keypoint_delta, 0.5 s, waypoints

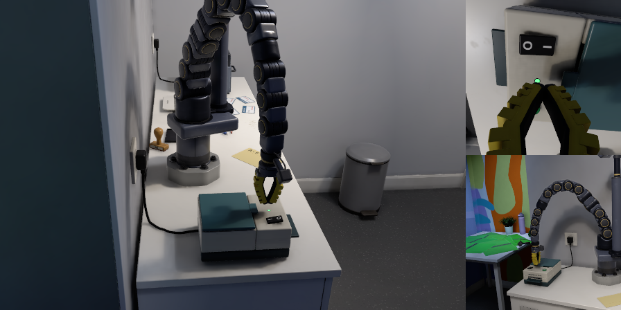R 97 534 882, 0 100 -1, -99 0 -13, 0. Camera 661, 1 44 90, 100 -3 0

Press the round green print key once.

R501522550505499501496499500
